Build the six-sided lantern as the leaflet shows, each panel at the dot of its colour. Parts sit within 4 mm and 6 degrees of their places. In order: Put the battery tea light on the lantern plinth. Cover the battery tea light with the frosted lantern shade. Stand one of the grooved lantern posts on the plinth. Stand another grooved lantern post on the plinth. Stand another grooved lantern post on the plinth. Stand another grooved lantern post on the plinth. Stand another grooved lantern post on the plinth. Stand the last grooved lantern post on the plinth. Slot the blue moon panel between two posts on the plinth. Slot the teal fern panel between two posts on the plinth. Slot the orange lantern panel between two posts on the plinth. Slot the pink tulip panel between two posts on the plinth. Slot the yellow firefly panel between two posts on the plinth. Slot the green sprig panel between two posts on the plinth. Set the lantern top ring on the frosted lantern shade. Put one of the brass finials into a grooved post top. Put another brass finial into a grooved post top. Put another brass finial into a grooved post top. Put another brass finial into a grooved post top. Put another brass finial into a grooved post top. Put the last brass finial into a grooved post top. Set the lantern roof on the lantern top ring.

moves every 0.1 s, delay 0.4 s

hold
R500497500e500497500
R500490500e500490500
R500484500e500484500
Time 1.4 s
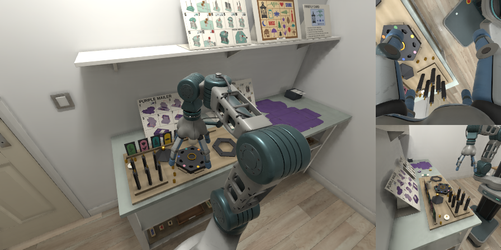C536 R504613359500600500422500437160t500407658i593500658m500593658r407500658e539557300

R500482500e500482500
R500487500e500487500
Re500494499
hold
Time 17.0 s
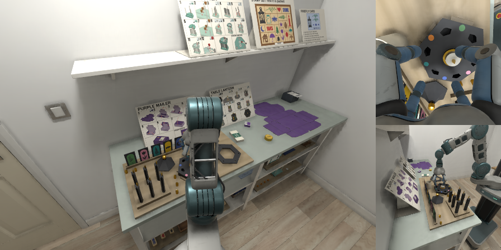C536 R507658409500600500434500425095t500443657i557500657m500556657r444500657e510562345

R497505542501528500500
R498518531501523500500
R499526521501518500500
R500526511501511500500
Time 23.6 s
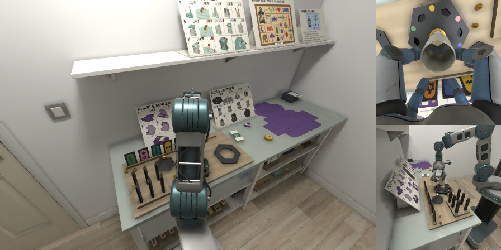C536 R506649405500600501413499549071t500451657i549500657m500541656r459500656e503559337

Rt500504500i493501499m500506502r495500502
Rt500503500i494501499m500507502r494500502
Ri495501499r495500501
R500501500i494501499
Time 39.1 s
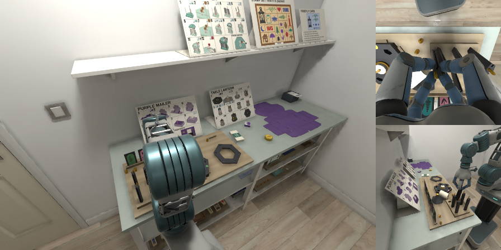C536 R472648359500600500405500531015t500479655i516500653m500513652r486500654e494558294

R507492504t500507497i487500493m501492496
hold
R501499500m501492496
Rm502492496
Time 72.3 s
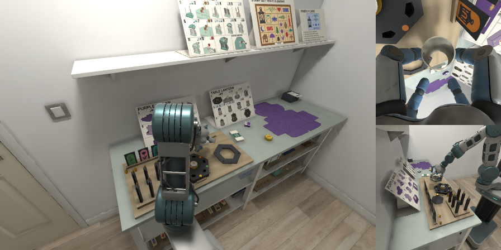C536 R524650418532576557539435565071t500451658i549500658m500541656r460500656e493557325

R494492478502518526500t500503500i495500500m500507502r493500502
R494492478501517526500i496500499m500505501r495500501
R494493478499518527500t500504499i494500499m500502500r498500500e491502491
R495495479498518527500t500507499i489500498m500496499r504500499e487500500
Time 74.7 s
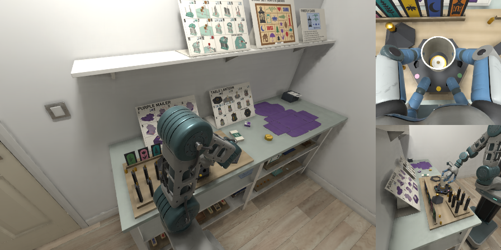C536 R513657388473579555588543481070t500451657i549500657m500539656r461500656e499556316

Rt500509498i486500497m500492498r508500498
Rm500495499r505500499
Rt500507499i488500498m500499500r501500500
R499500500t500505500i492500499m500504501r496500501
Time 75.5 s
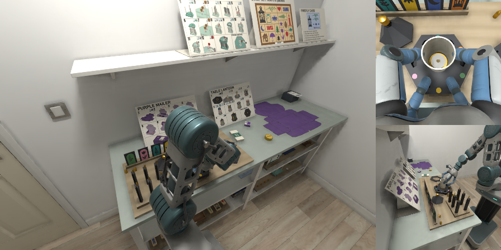C536 R513663388473580554588543480066t500451657i549500657m500537655r464500655e502558319

R500505500t500506499i491500498m500498499r502500499
R500505500t500507499i488500498m500495499r505500499
Rt500508498i486500497m500493498r507500498
hold
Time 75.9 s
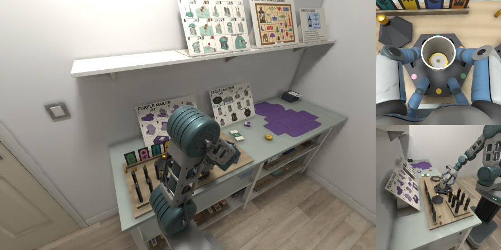C536 R513665388473580554588543480074t500450658i550500658m500543657r457500657e504559320

R500500500t500507499i489500498m500498500r502500500
hold
hold
hold
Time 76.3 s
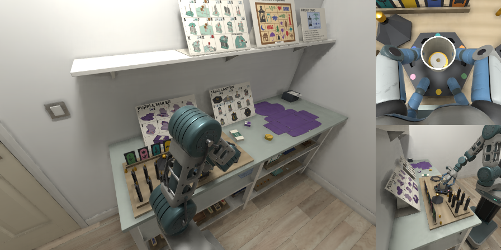C536 R513665388473580554588543480070t500451657i549500657m500540656r461500656e504559321

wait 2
Rt500504500i494500500
R500501500t500501500i499500500
Rt500498500i502500500m500502500r498500500
R500500500t500496500i504500500m500504500r496500500
Rt500491500i509500500m500515501r485500501
Rt500488500i512500500m500518501r482500501
Rt500493500i507500500r484500501
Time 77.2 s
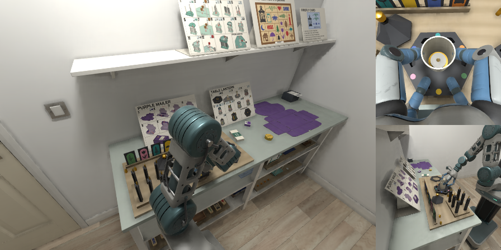C536 R513665388473580554588543480069t500450657i550500658m500538656r463500656e504559321

Rt500499500i502500500m500509501
R500499500t500503500r495500500e504495503
R502493497i498500500m500502500e499492497
R504485493e491495490
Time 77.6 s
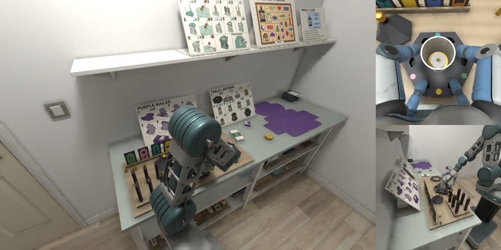C536 R513665388473580554588543480096t500439658i560500658m500554657r447500657e504558320

R504477489m500501500e481497482
R505471489499500499500e476496480
R504465493497500498500e473496480
R502460498495500497500
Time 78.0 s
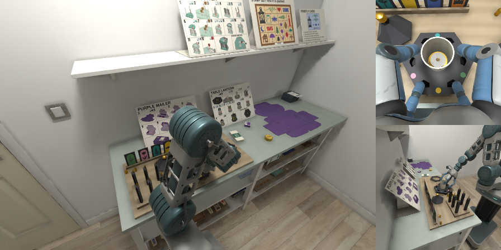C536 R514664387473580554588543480097t500441658i559500658m500558658r442500657e503559319

R500457500494500497500
R500459501494500497500
R500468501495500498500
R500478501496499499500
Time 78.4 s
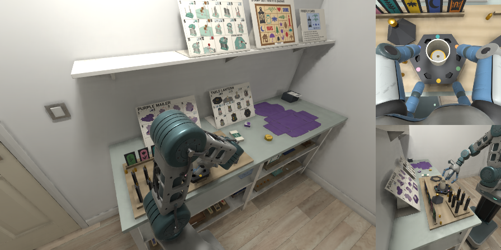C536 R515652384475582552589541479098t500441658i559500658m500558658r442500657e495557313

R501490501
hold
hold
R499499500
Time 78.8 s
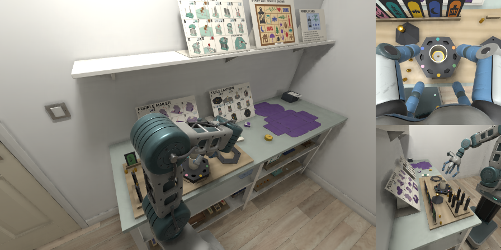C536 R515637384478586546590536476098t500441658i559500658m500559658r442500657e487556308

R499500501500499499500
R498501501500496498500
R495501503500491496500
R492501504500486493500
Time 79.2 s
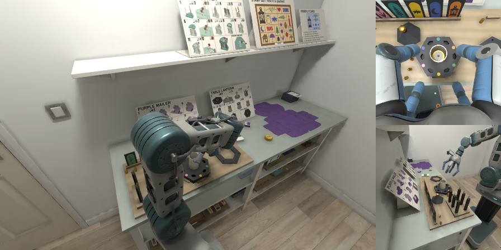C536 R515635384478587544590535476098t500441658i559500658m500559658r442500657e487556308

R489502505500481491500
R486503505500476490500
R485503506500472489500
R482502506500468487500
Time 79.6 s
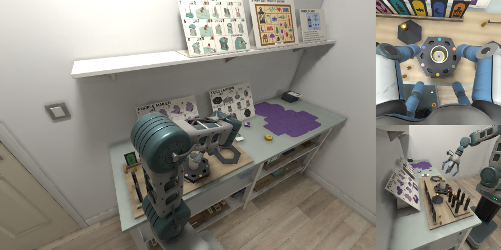C536 R514635384478588542594531484098t500441658i559500658m500559658r442500657e487556308

R480502506501464486500e503499503
R478501506501461486500e504498502
R479501505501458486500e505499503
R475499503501456487500e505500504
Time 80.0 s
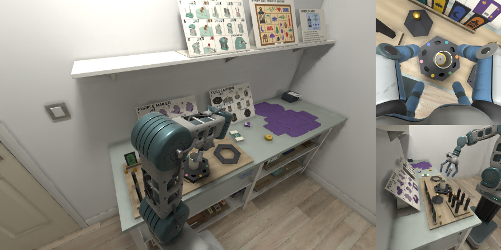C536 R508637387478591534597516521098t500441658i559500658m500559658r442500657e487556309

R474498501501454487500e505500503
R475498501501453488500e505500503
R474497499501453489500e505500503
R474496496500453490500e506500502
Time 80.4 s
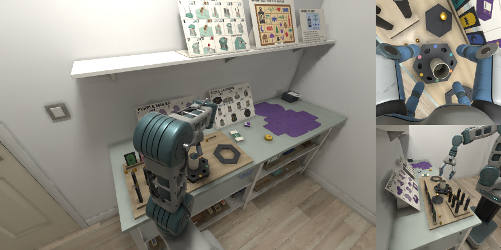C536 R499638388481596522569497572098t500441658i559500658m500559658r442500657e488556310

R476495495500454491500e507500502
R476495494500455492500e506500502
R477495492500457493500e506500501
R479494490500460494500e506500501
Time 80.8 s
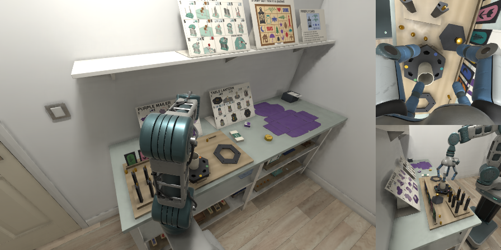C536 R487636388487599510498489599098t500441658i559500658m500559658r442500657e491556312

R481494490499464495500e506500501
R484495490499468496500e506500502
R486496490499471496500e505500502
R489496491499476497500e504500501
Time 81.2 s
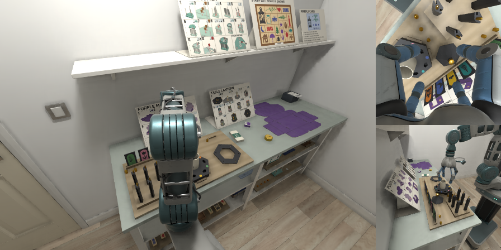C536 R478634385493600505444492582098t500441658i559500658m500559658r442500657e493556312

R490497493499481498500e503500501
R493498495499486499500e503500501
R496498496499491499500e502500501
R498499498500496500500
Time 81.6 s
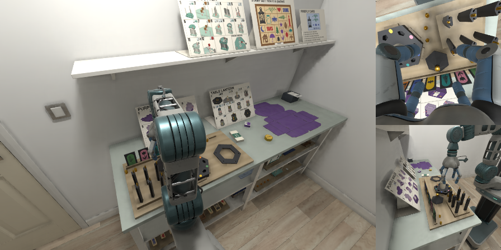C536 R472632381498600501412498548098t500441658i559500658m500559658r442500657e496556312

hold
R500500500500500500500
hold
hold
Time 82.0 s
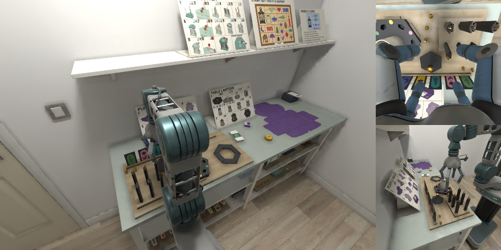C536 R469631379500600500405500531098t500441658i559500658m500559658r442500657e497556313

R497505499t500512500i488500500m500488500r512500501
R495511497
R493514496t500512500i488500500m500488500r512500500
R493514496t500512500i487500500m500487500r512500500
R493514497t500512500i487500500m500487500r513500500
